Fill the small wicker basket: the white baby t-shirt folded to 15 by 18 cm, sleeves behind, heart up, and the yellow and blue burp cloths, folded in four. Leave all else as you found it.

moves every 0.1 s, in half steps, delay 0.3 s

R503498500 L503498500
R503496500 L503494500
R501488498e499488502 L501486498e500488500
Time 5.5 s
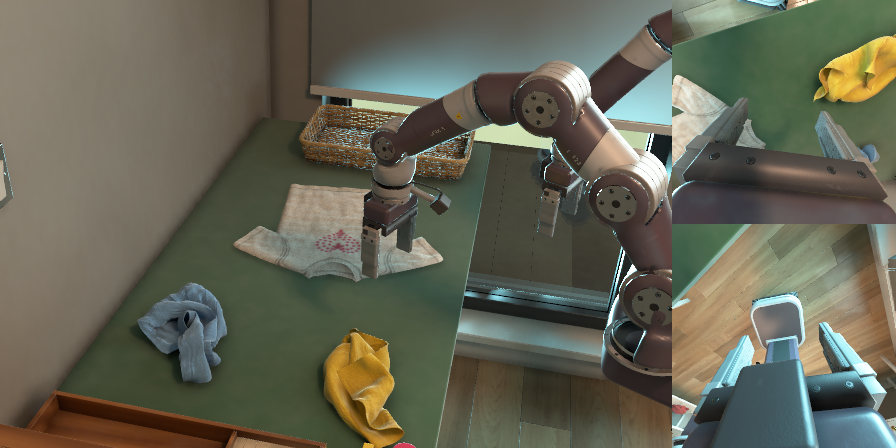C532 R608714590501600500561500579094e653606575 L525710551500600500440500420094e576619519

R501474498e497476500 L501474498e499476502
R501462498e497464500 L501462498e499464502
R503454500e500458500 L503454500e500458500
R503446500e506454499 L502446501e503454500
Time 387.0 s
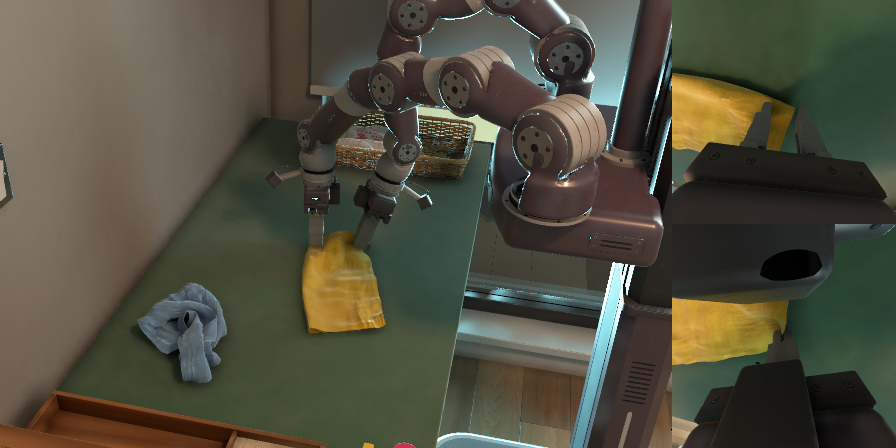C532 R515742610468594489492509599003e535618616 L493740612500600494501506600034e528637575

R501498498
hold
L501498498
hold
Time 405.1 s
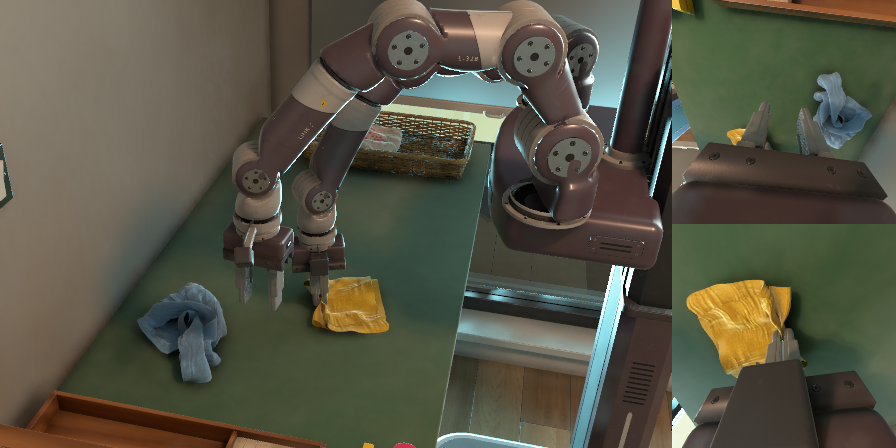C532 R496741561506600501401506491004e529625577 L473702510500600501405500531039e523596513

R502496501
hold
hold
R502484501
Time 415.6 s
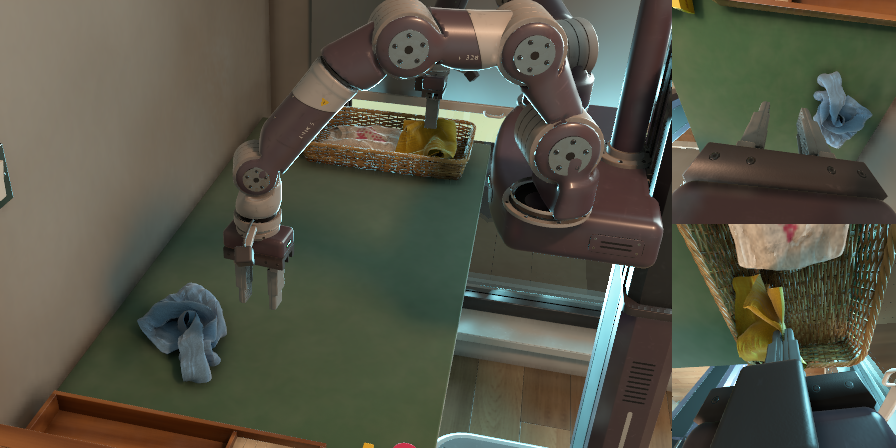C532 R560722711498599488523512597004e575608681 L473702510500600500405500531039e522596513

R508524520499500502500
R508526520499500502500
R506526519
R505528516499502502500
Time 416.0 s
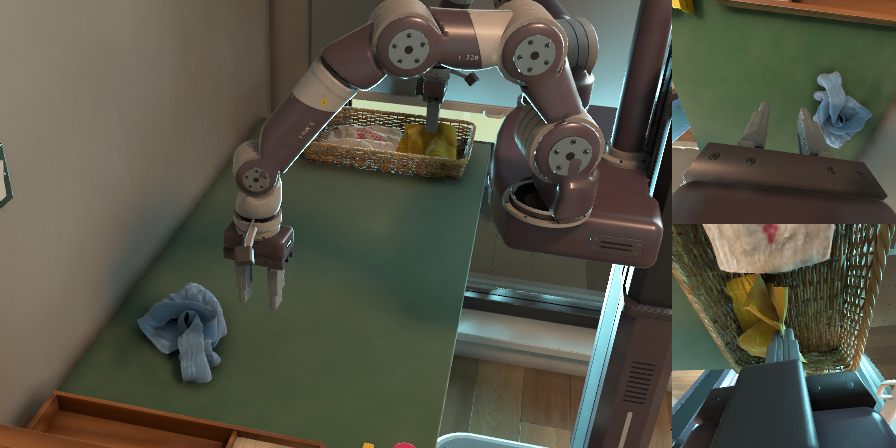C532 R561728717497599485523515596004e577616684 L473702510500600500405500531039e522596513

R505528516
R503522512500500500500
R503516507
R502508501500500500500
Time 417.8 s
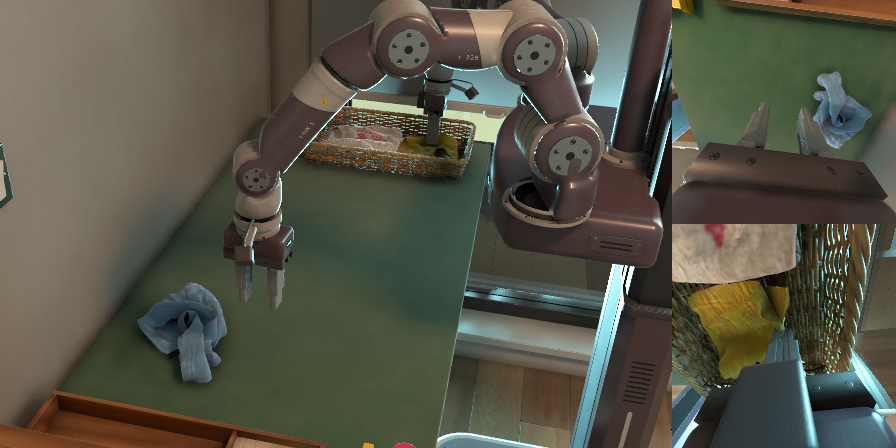C532 R563739725497599487523514596004e579632687 L473702510500600500405500531039e522596513

hold
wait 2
R502488504503500500500
R505478511506500499503
R505466511506500499500
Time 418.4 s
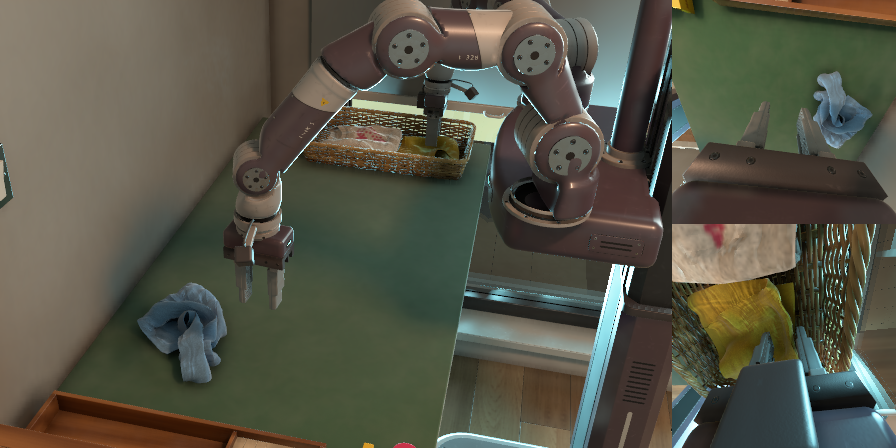C532 R563739725497599486523514596034e579632687 L473702510500600500405500531039e522596513

R504460505506500499500
R500456500507500497500
R499454494507500497500
R499454492506500499500
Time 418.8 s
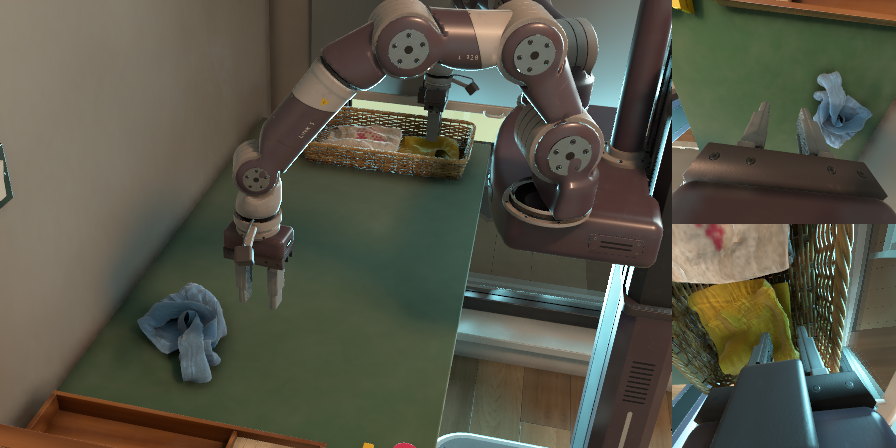C532 R564736727498599489523511597037e579628686 L473702510500600500405500531039e522596513

R499458487506500499500
R496462478506500499500
R493466473506500499500
R489474467504500498500
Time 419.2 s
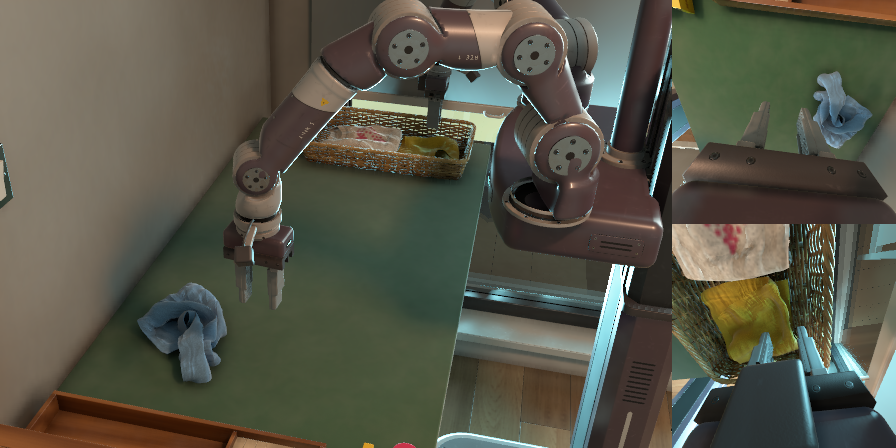C532 R563726727499600494523506597037e578618685 L473702510500600500405500531039e522596513

R487480463
R491486469503500500500
R493492475
hold
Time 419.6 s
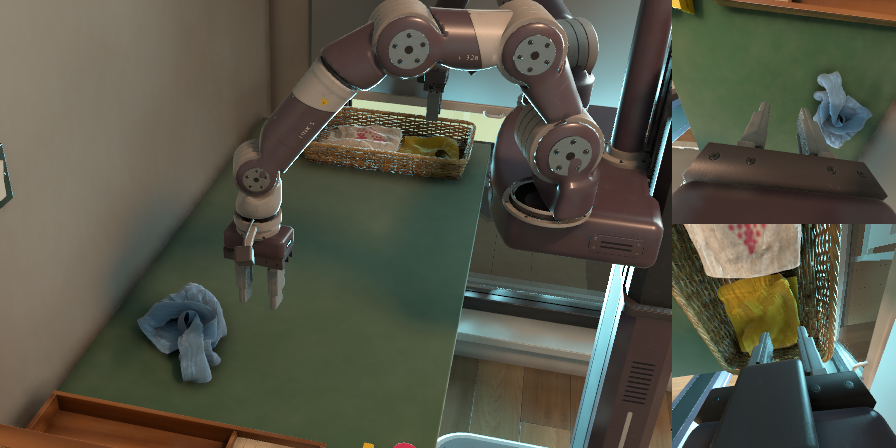C532 R562720722500600499523501597037e577608681 L473702510500600500405500531039e522596513

R501496496
hold
hold
R505500494
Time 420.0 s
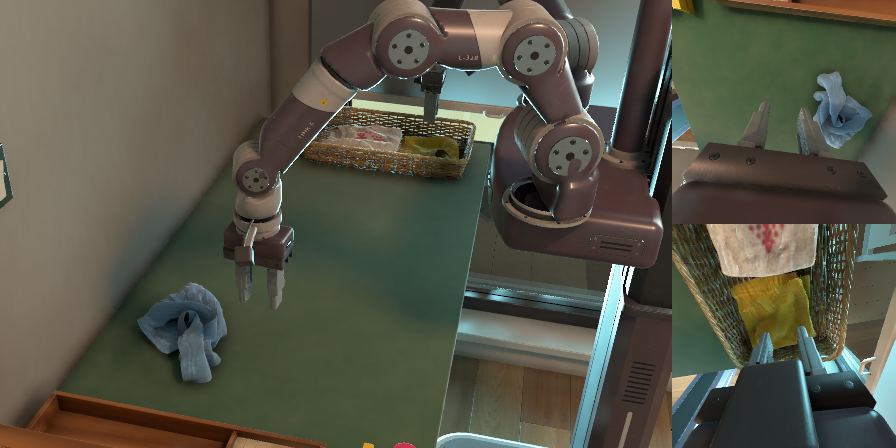C532 R560718717500600500523500597037e575604679 L473702510500600500405500531039e522596513

R511504488
R517510483
R521512478
R520514475
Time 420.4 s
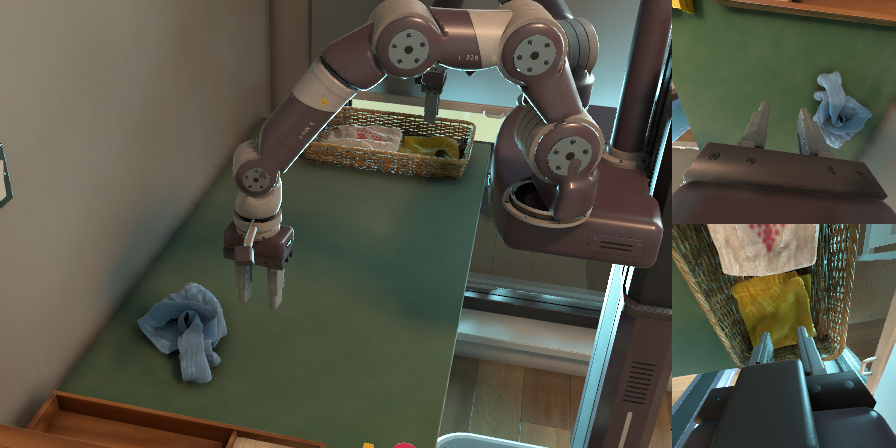C532 R560718716500600500523500597037e575604679 L473702510500600500405500531039e522596513

R518516479500500500503
R519518481
R519520481
R517522483
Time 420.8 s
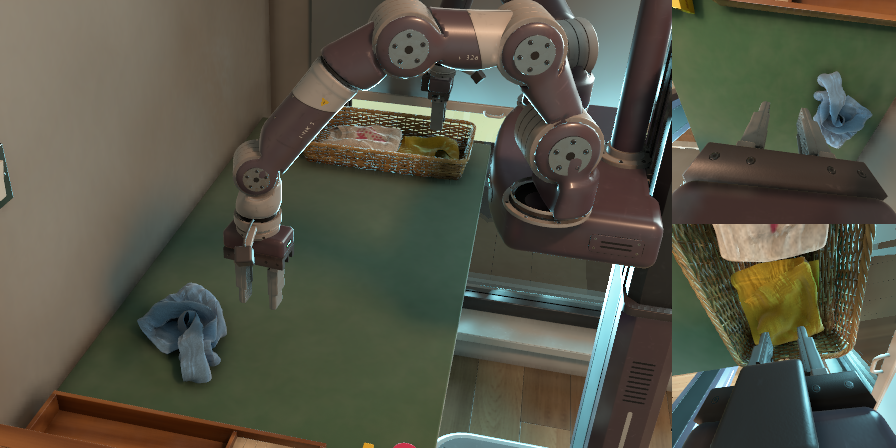C532 R564722712500600500523500597037e576603679 L473702510500600500405500531039e522596513

R516524485
R514524488
R511526491
R509528491
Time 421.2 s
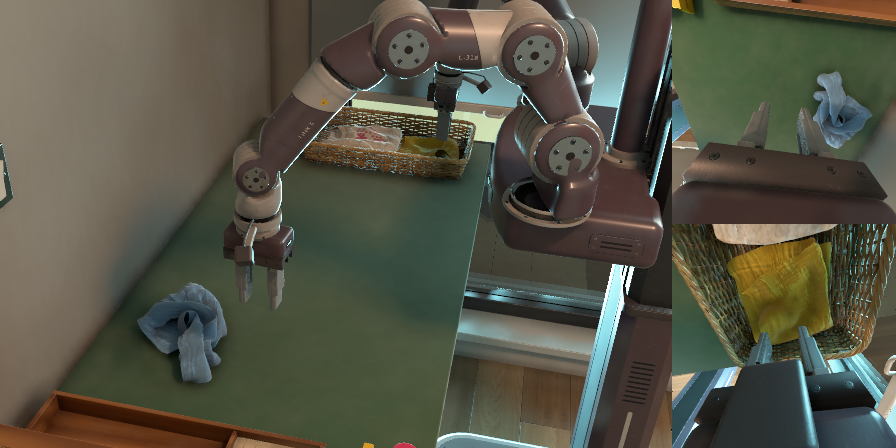C532 R568727708500600500523500597040e578606680 L473702510500600500405500531039e522596513

R509528491
R509528491
R507528493
R498524496
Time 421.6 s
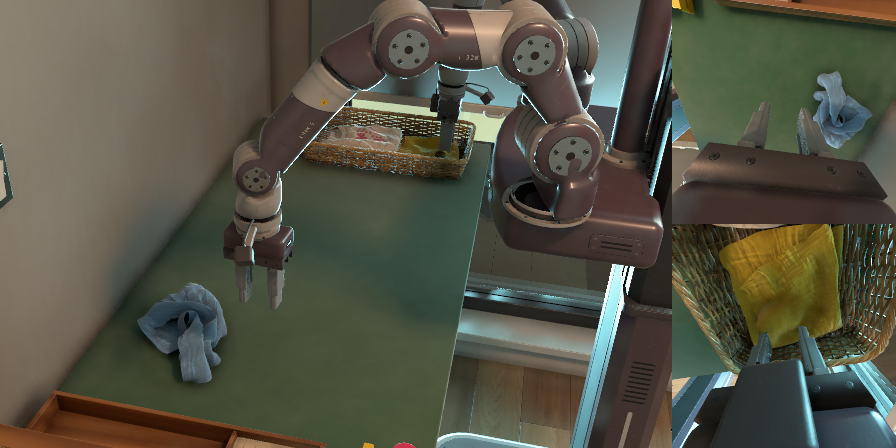C532 R570733707500600499523501597040e578610681 L473702510500600500405500531039e522596513

R488518499
R479510502
R472504504
R469500502
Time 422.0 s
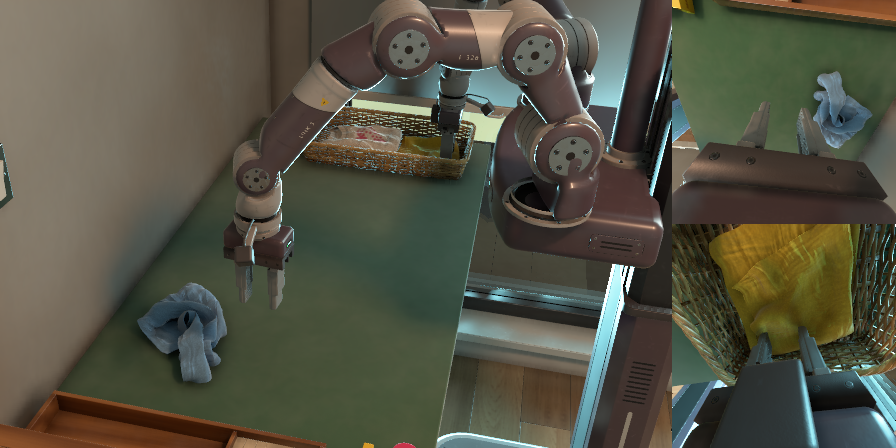C532 R570739706500600499523501597040e578615683 L473702510500600500405500531039e522596513

R469498502
R468498504
R469498505
R470498503
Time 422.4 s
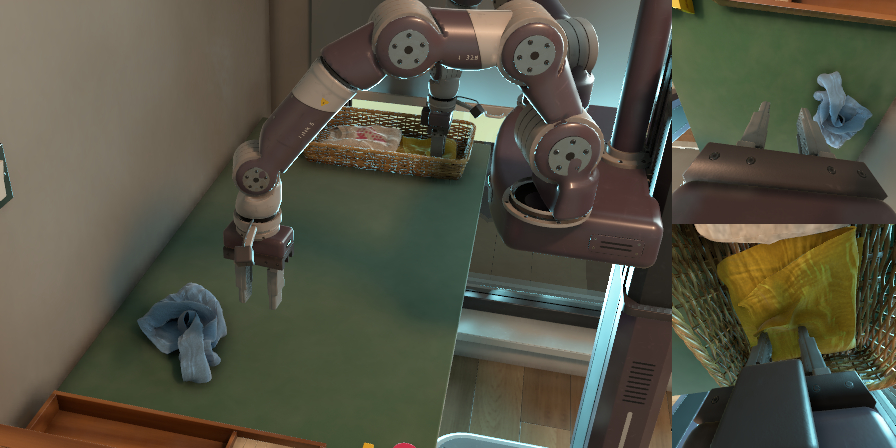C532 R564740707500600500523500597040e574618682 L473702510500600500405500531039e522596513

R470498503
R468498504
R468496504
R472492502
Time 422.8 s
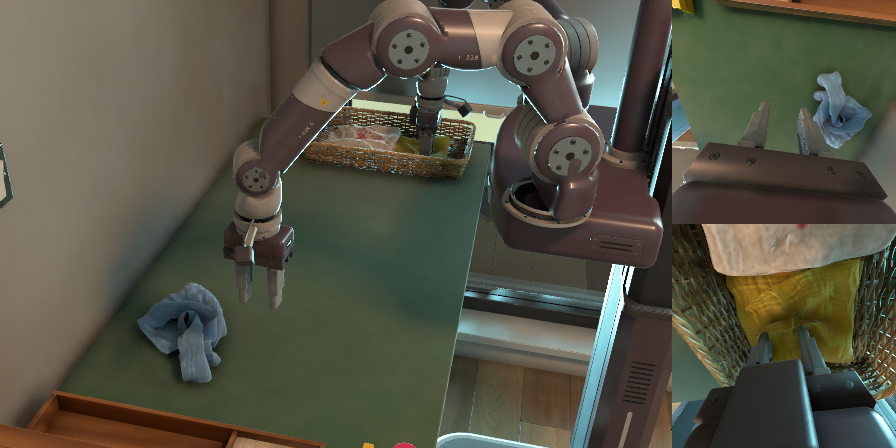C532 R558740708500600500524500597040e570619681 L473702510500600500405500531039e522596513

R476486502
R484476501
R490470500
R497466498
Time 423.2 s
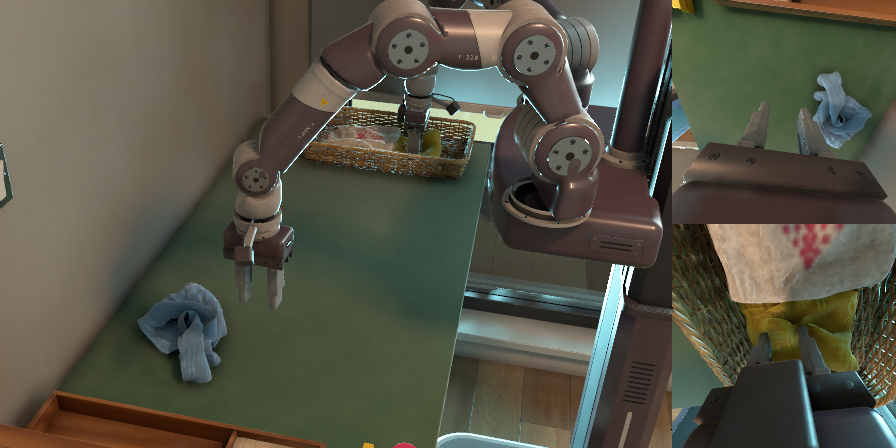C532 R550740709501600500523500597040e566621679 L473702510500600500405500531039e523596513

R501466498
R504466498
R506466499
R507466500
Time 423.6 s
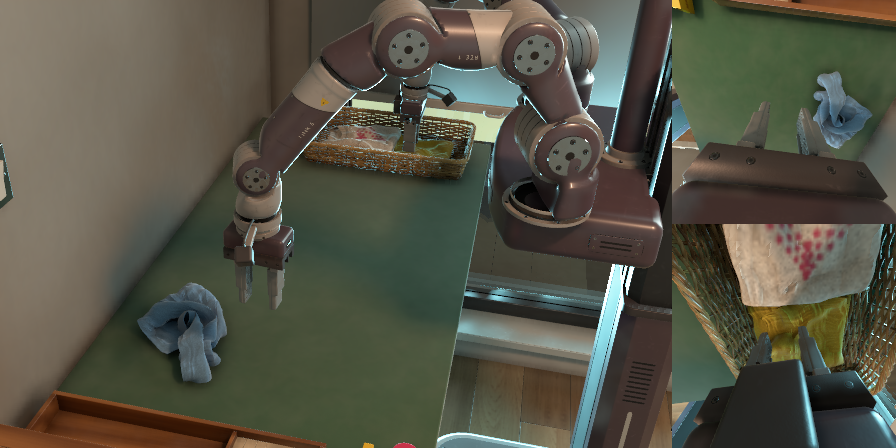C532 R548733709500600500523500597040e565616678 L473702510500600500405500531039e523596513

R511468498
R512468497
R515468496
R518470499
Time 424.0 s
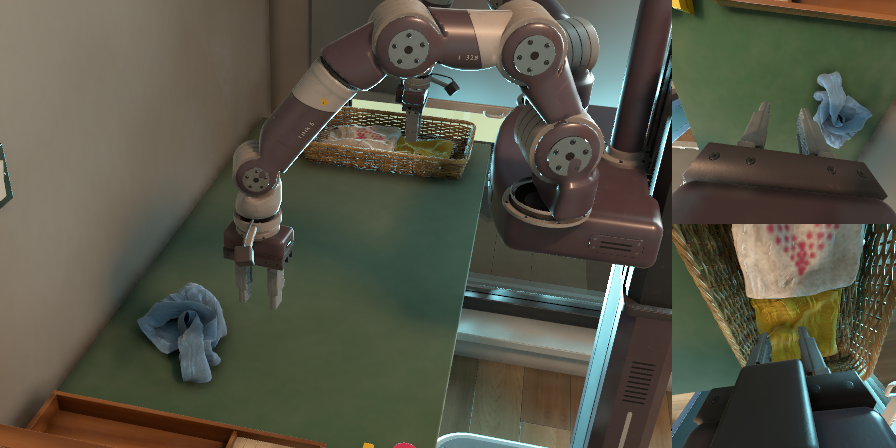C532 R549728709500600500523500597040e566610677 L473702510500600500405500531039e523596513

R520474497
R517478497
R514484498
hold
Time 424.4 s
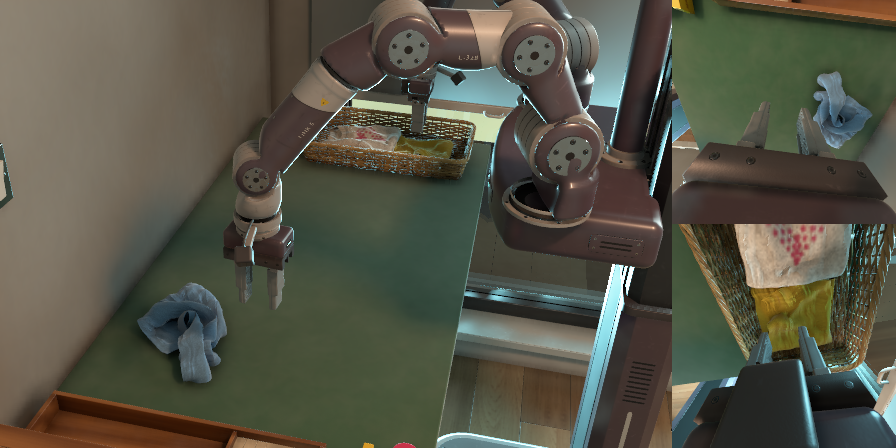C532 R552721709500600500523500597040e569604676 L473702510500600500405500531039e522596513

R504496498
hold
hold
R500500497500508500500
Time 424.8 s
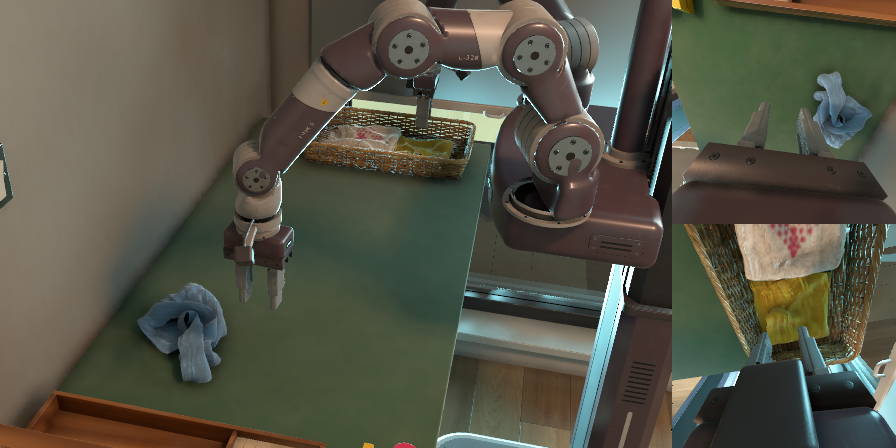C532 R555718709500600500523500597040e571601675 L473702510500600500405500531039e522596513

R500502497500520500500
R501502496502530501500
R501504496502534501500
R501504496500536500500
R501504496500538500500
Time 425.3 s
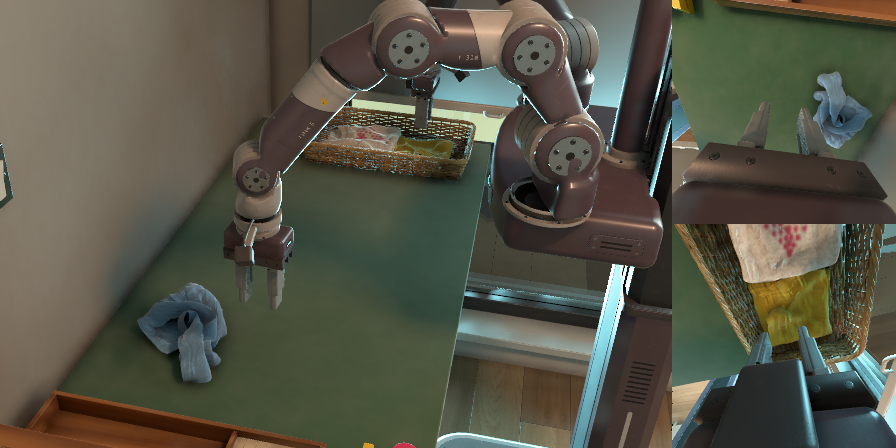C532 R554719709500600500533500594040e571602675 L473702510500600500405500531039e522596513

R500504497500538500500
R500504497500538500500
R501504496500538500500
R501504496502536501500
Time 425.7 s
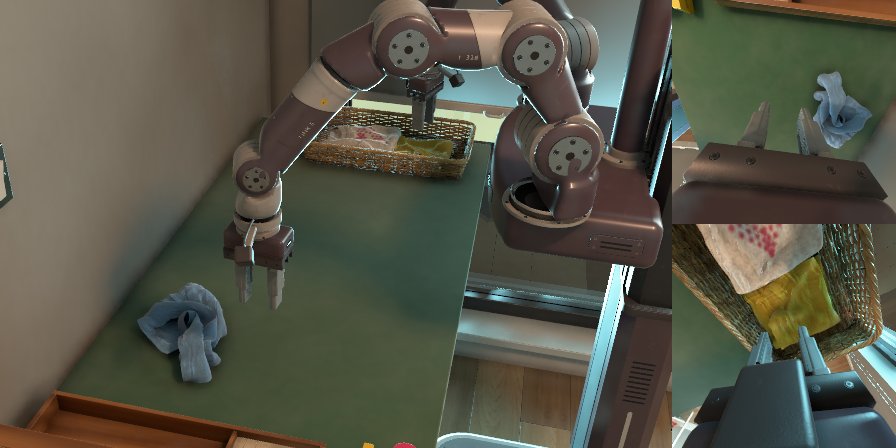C532 R554720708500600500557500582040e570602675 L473702510500600500405500531039e522596513

R500504497502536501500
R500502497499536502500
R501504496499538502500
R501504496500538500500
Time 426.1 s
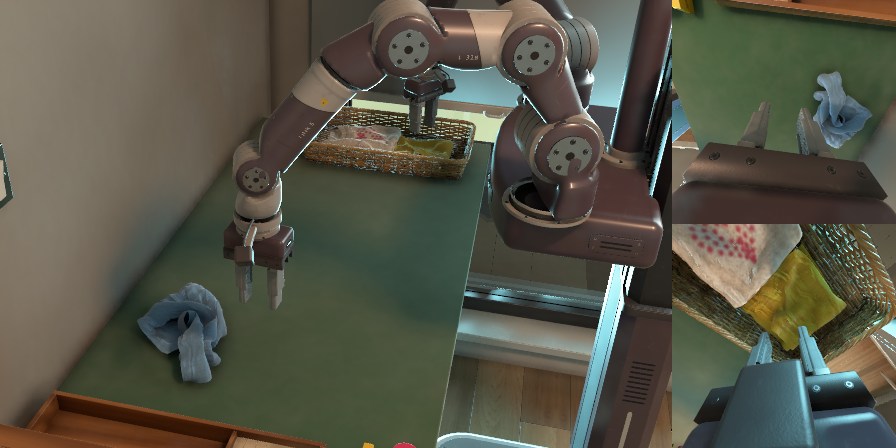C532 R554721708500600500578499563040e570603675 L473702510500600500405500531039e522596513

R501504496500538500500
R501504496500538500500
R501504496500536500500
R499504494500536500500
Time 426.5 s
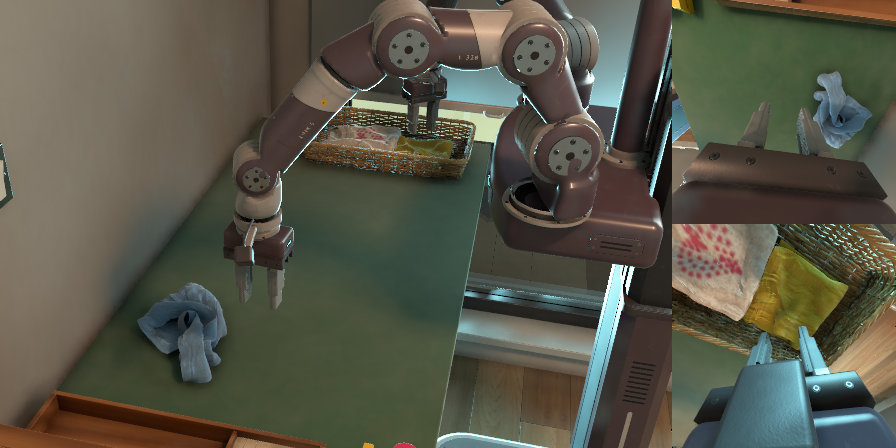C532 R554722707500600500592500538040e569604676 L473702510500600500405500531039e522596513

R501504496502538501500
R501504496502538501500
R501504496500536500500
R500504497499536502500
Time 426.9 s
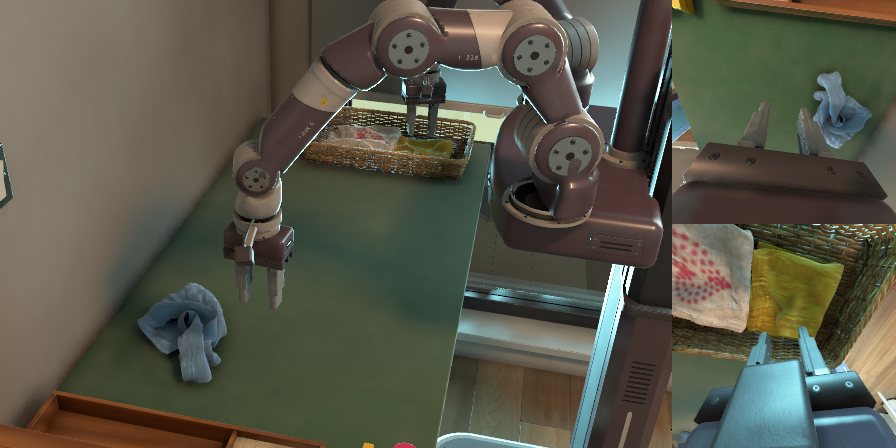C532 R553724707501600500599499511040e569605676 L473702510500600500405500531039e522596513

R500502497499530502500
R501500498500520500500
R501500498502510501500
R501498498502504501500
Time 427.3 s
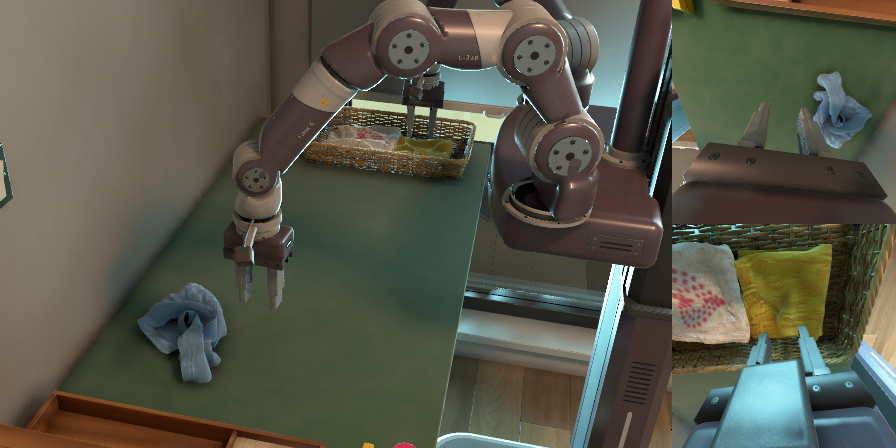C532 R553725706500600500599500484040e569606676 L473702510500600500405500531039e523596513

hold
hold
R502504497
R502512494500500500504
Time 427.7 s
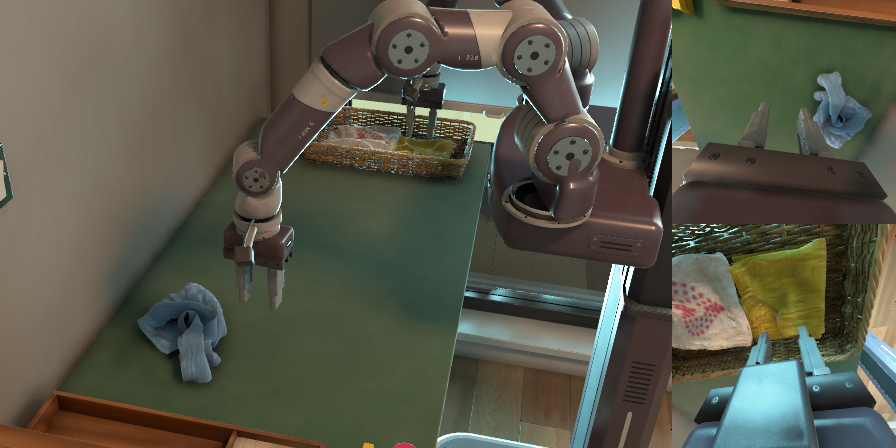C532 R553726706500600500597500477040e569607676 L473702510500600500405500531039e523596513

R503518492
R503522492500500500503
R505526494
R504526495
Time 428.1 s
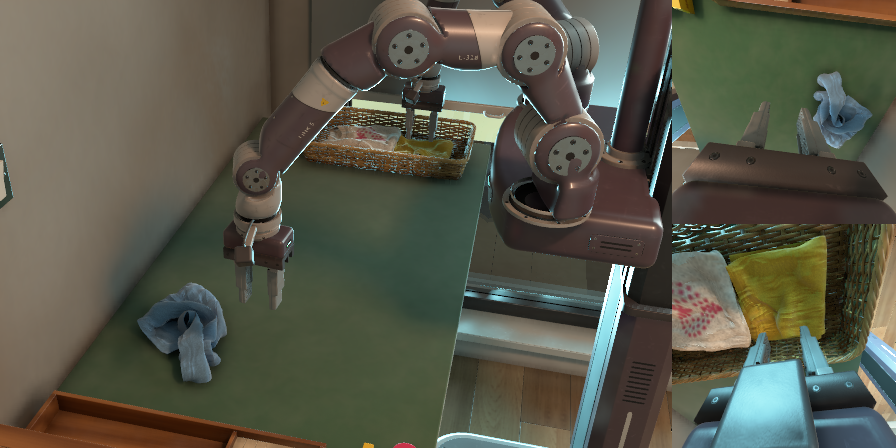C532 R553727706500600500597500477044e568608676 L473702510500600500405500531039e522596513

R504524495
R502524497
R501524498
R501524498
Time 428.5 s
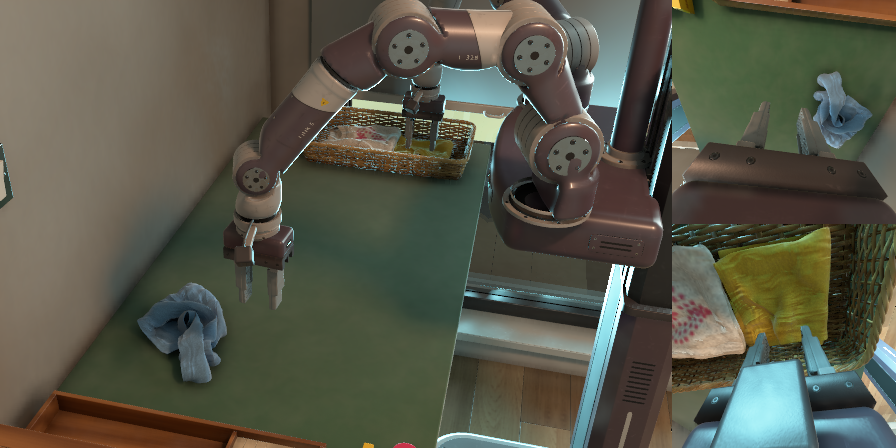C532 R554733705500600500597500477047e568612677 L473702510500600500405500531039e523596513

R500518500
R501512498
R501506498
hold
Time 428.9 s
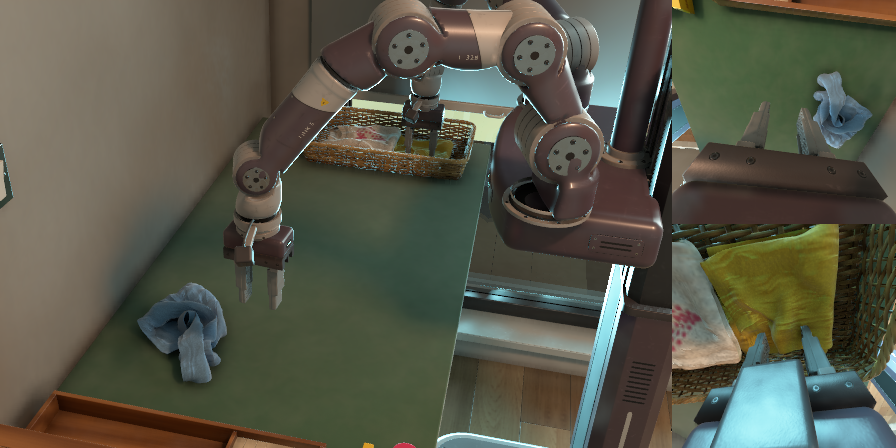C532 R554739705500600500597500477047e567617678 L473702510500600500405500531039e523596513

hold
hold
R501500498
R501502498
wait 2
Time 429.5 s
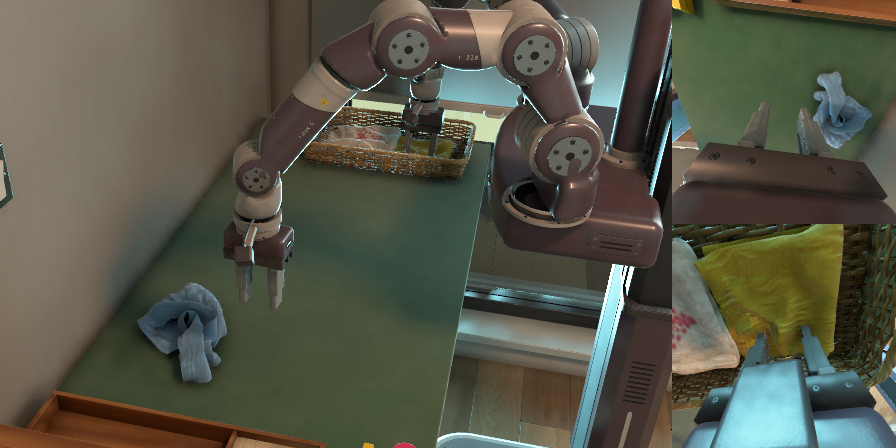C532 R554740705500600500597500477047e567619679 L473702510500600500405500531039e523596513

R501498498
hold
hold
R501500498
R501504498
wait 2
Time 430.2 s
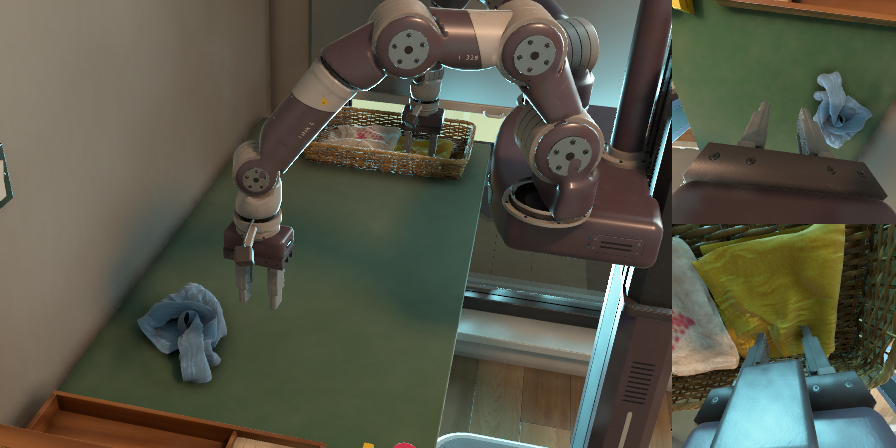C532 R554741705500600500597500477047e567620679 L473702510500600500405500531039e523596513

hold
hold
R501500498
R501504498
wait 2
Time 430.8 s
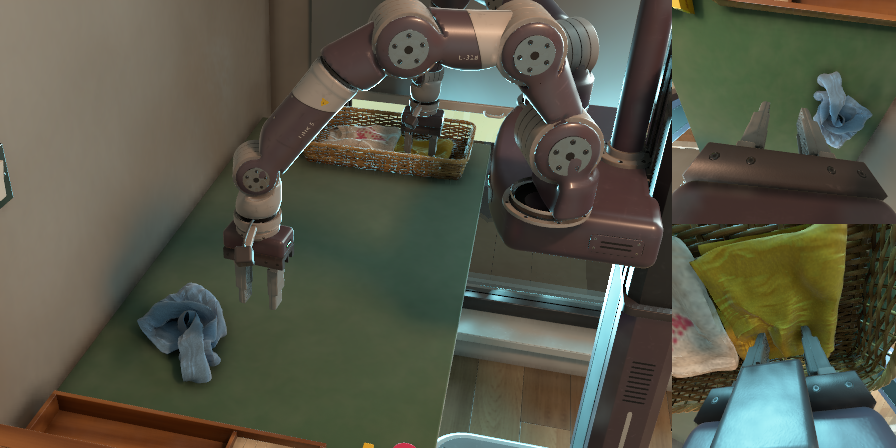C532 R554742705500600500597500477047e567620679 L473702510500600500405500531039e522596513

hold
R501502498500500500507
hold
R504500498
hold
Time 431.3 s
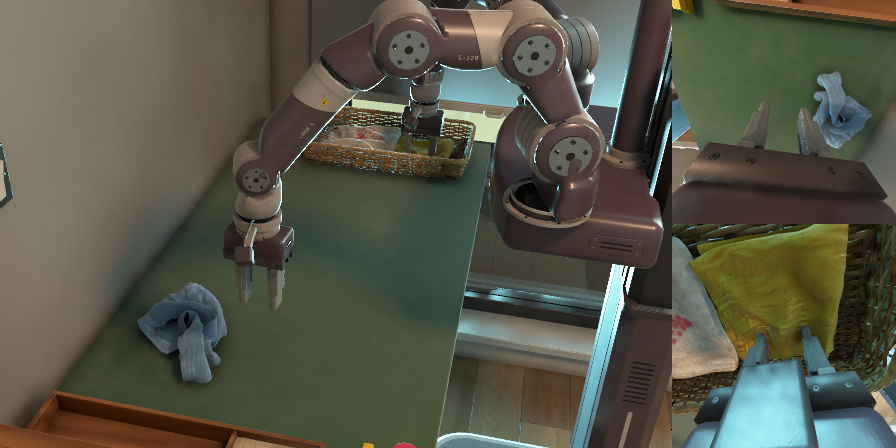C532 R554742705500600500597500477047e567621679 L473702510500600500405500531039e522596513

R504502498500500500507
hold
R504502498500500500507
hold
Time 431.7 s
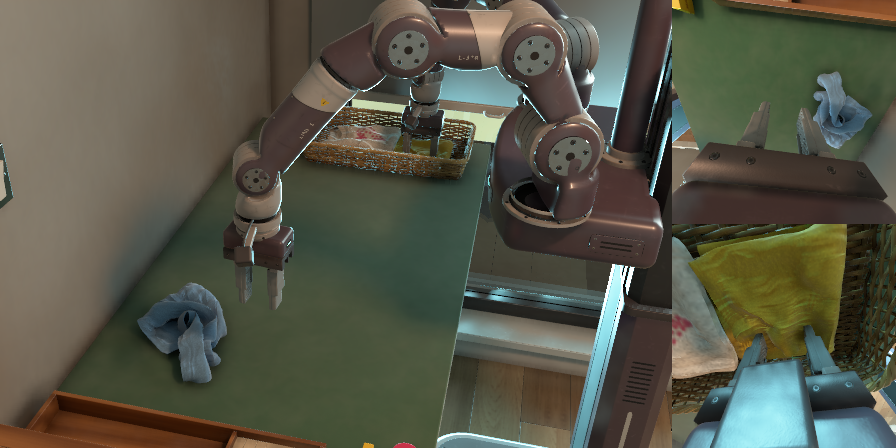C532 R554742705500600500597500477054e567621679 L473702510500600500405500531039e522596513

hold
hold
R504492498
R504482498
R502472497
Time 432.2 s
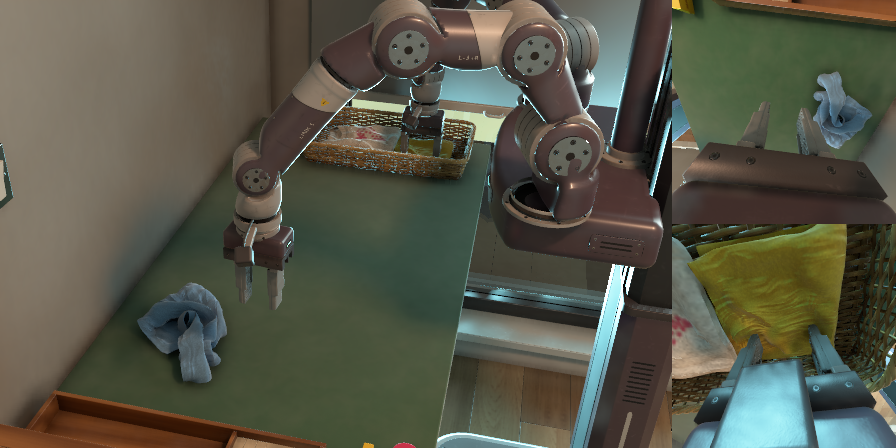C532 R554742705500600500597500477067e567621679 L473702510500600500405500531039e522596513

R501464498
R501460498
R501460498
R502462497
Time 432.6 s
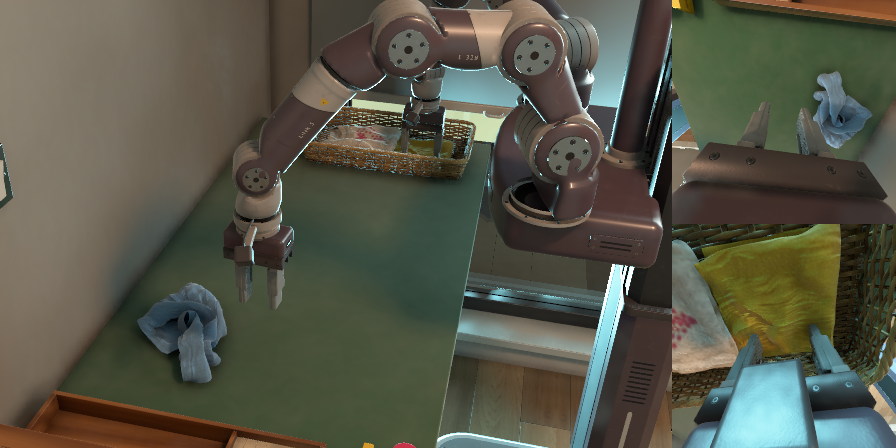C532 R554739704500600500597500477067e567618679 L473702510500600500405500531039e522596513

R501464498
R501470498
R501476498
hold
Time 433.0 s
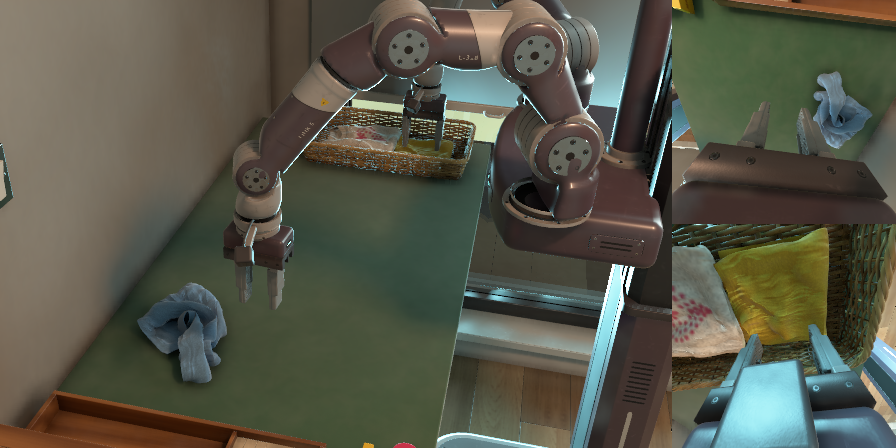C532 R554731704500600500597500477067e568610677 L473702510500600500405500531039e522596513

hold
R501498498
hold
R501496498500498500500 L501498498499498502500
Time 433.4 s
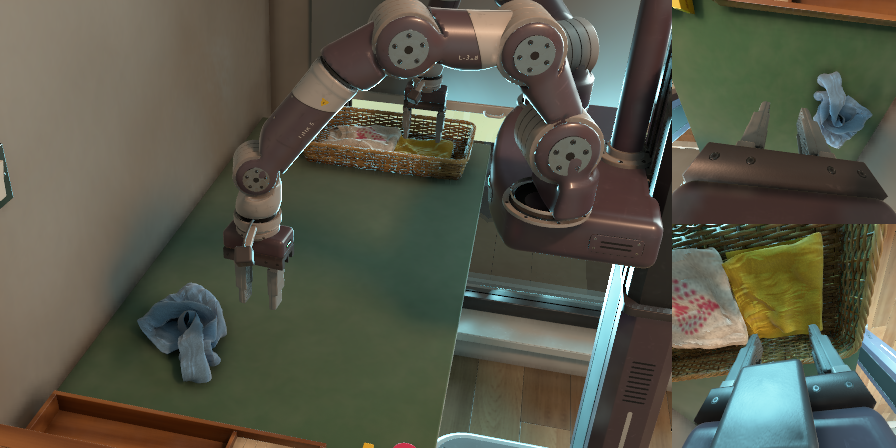C532 R554726704500600500597500477067e569606676 L473702510500600500405500531039e522596513

R501488496500494500500 L497502498499492502500
R499478494500490500496 L490506497502482501503
R497470490500484500500 L484508495502472501500
R496464485500480500496 L481510496500466503500
R493462483500478500500 L480512498502464504500
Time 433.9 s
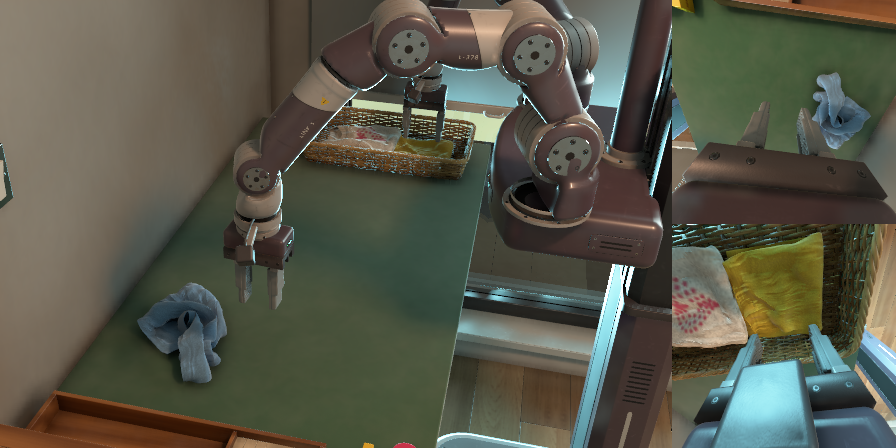C532 R554725704500600500598500479067e569606675 L472702510500600500404500529039e522596513

R492464480500478500500 L480512498502464504503
R491468479500478500500 L480512498500464503500
R489468477500478500495 L480512498500464503500
R488470476500478500500 L478514499501464506500
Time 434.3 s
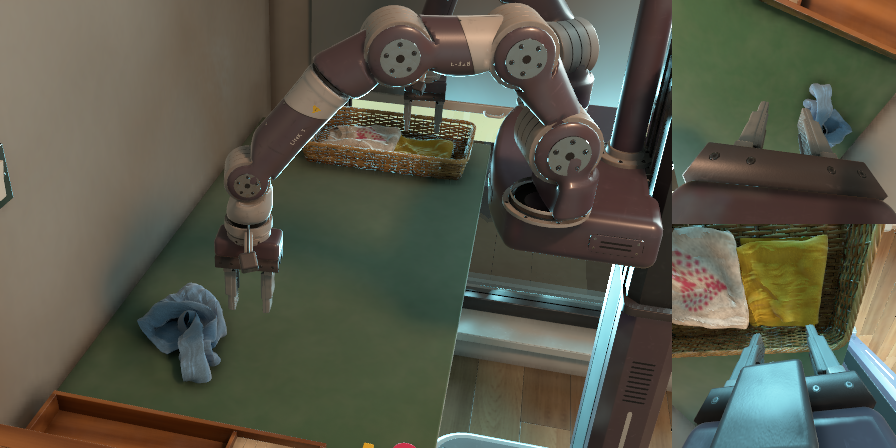C532 R553719702500600500600500492060e569599672 L468704510498600501400498506042e520600513

R489474475500478500497 L478514499501464506503
R489476475498480499500 L478514499502464504500
R487478473498480499500 L481514499502466504500
R486482472500478500500 L480514500500466503500
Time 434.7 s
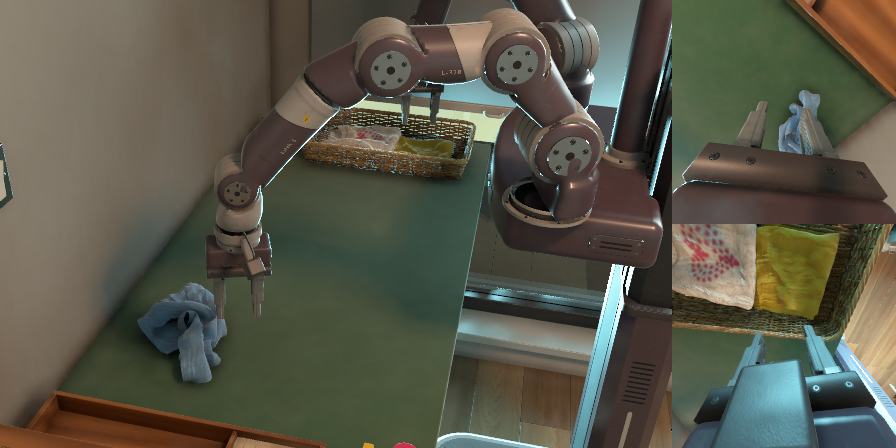C532 R550712697500600501600500509055e568593668 L463707510496600500402496479045e517604513

R484484471500474500497 L480514500500466503503
R484486471500470500500 L483514500503466502500
R484488471499466502500 L483512500505468504500
R482488470499464502500 L484514501505468504500
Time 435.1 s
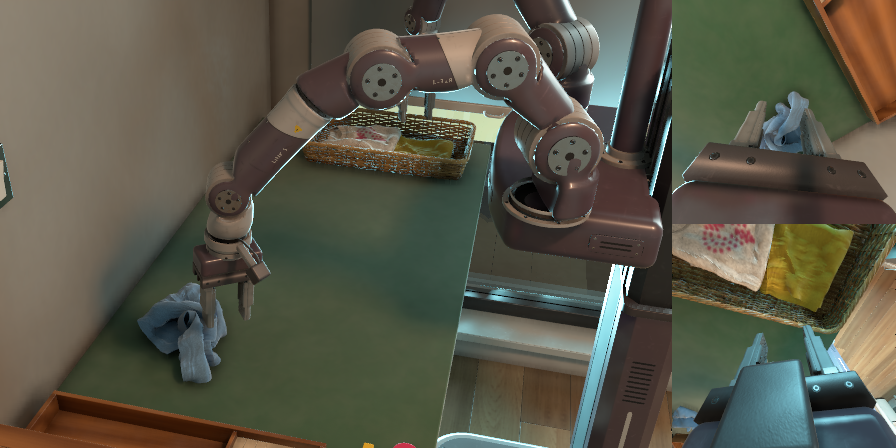C532 R547708692501600500597499525052e566589663 L458711510494600500411494454048e514608513

R482490470500464500500 L483512503502468504500
R481492469500464500500 L483512503502468504500
R477492466500464500500 L483514503503468502503
R476490465500466500500 L484514501503470502500
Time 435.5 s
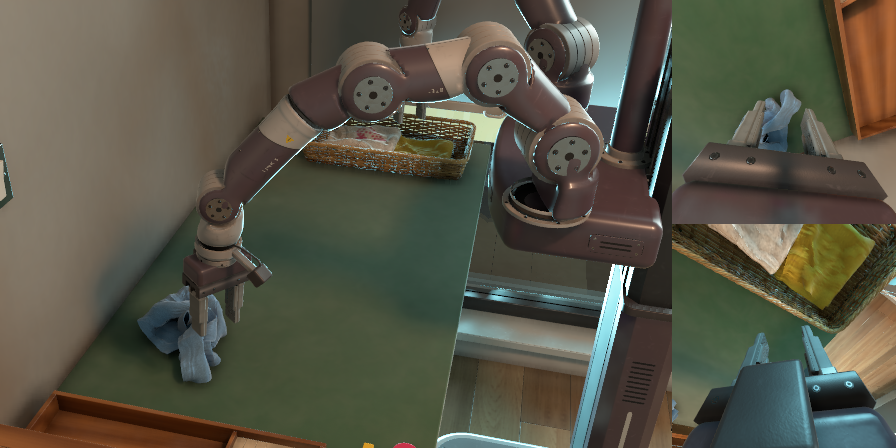C532 R543705686500600500588500548049e564586659 L454714510492600501426494433051e512612513

R473490463498464499497 L483514503504470505500
R472492460498464499500 L483516503504468505500
R471494459500464500500 L483516503503468502500
R472494457499464502500 L483514503503468502500
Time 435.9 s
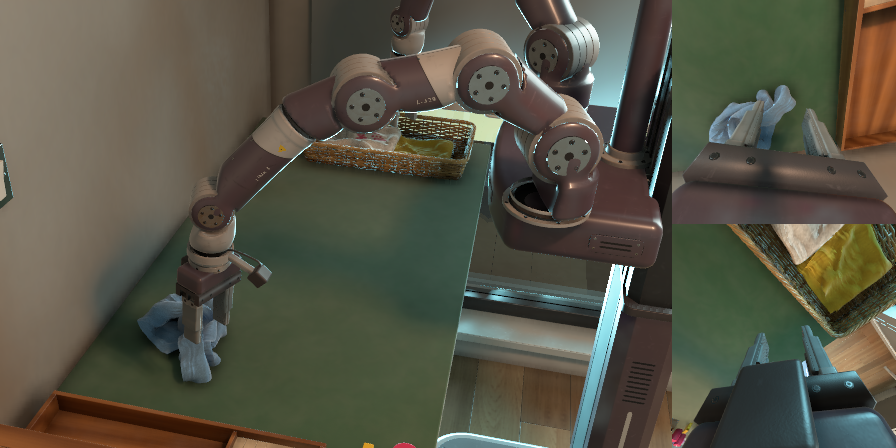C532 R539704680500600501574499567049e561584654 L451717511491600500442495419054e510617514

R470496456499464502500 L483514503505468504500
R469496455500464500500 L483516503505470504500
R467496456500466500500 L486516502503470502500
R473496463499472502500 L486512502502474504500
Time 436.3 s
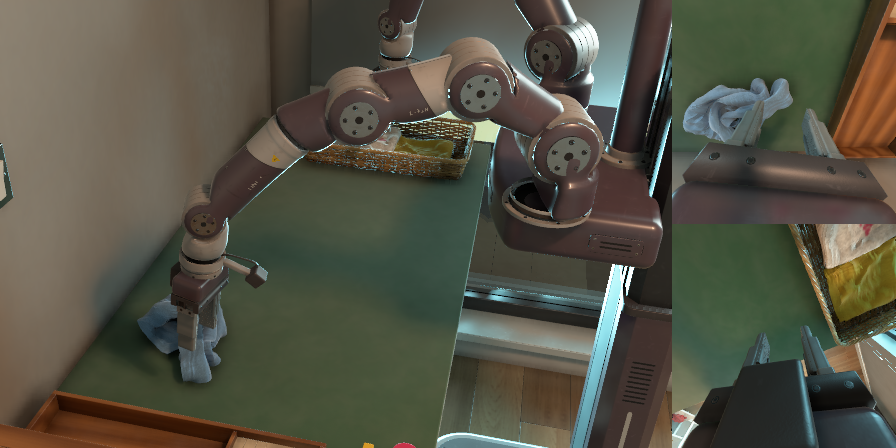C532 R532702671501600501554499584046e557583649 L447721512489599500463496407054e508622514

R481498471499480502500 L490508503500482503500
R492498487500488500500 L497504500502492501500
R500498497
hold
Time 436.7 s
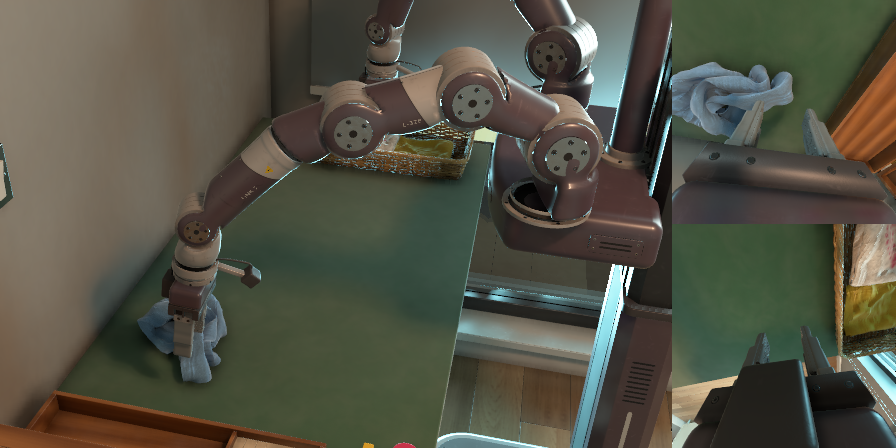C532 R525702661500600500528499596046e553583643 L442725512487599500487498401054e506627515

hold
hold
hold
L501496498
